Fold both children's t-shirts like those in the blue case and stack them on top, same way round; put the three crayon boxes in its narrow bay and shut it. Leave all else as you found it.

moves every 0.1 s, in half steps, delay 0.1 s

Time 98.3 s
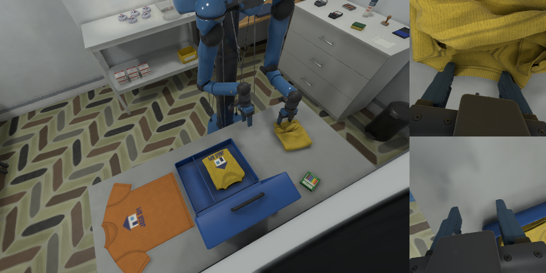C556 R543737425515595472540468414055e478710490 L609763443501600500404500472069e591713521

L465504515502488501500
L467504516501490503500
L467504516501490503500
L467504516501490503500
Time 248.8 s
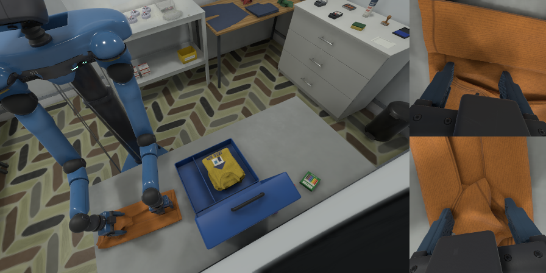C556 R371758287535593513534500406080e311711349 L422762306500600500406500466071e401708383

hold
R502502501 L500502500500500500497
R502504501 L500502500500500500490
L500502500499500502490
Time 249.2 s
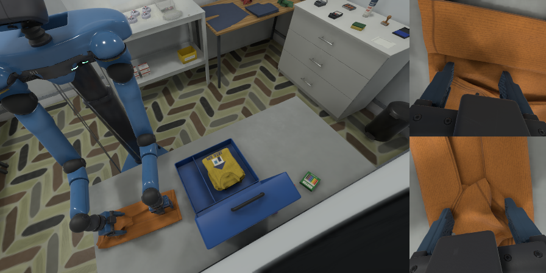C556 R371758288535593513534500406080e311711349 L422762306500600501406500466070e401708383

L499504502499500502507
R502500501500502500500 L500504500
R501502503500506500500 L501502496500506500500
R497502508500512500500 L502504489500512500500
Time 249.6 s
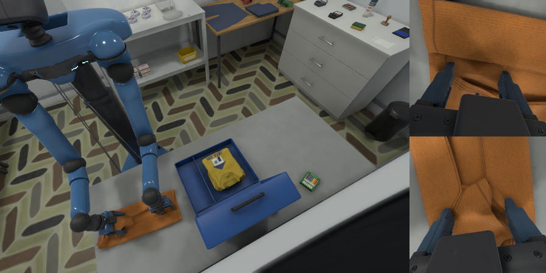C556 R371759288535593512533500406080e311711350 L422762305500600500406500467070e401708383

R497502515500518500500 L504504483500518500500
R497502519500522500500 L505502479499522502500
R495502521500524500500 L504502476499524502500
R496502524500524500500 L501504477500524500500
